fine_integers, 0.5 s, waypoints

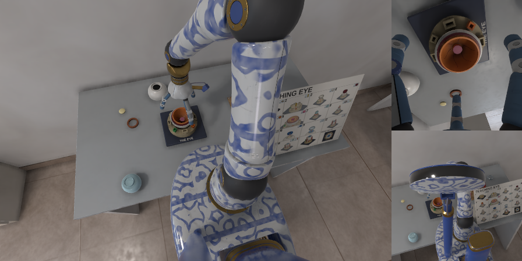R 410 83 140, -10 4 -99, -67 74 9, 142, tips 0 -82 147, 71 40 147, -71 41 147. Base. Head -15 64. Camera 0 135 762, 42 -11 -90, -26 -97 0
41020,8267,13970,11055,-28544,-1080,14210,0,-8188,14661,7086,4047,14684,-7137,4108,14662,0,0,0,-2617,11160

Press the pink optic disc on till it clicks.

38312,2670,15438,10563,-27173,3502,14210,0,-8146,14637,7124,4056,14668,-7115,4110,14677,1,1,1,-2609,11148
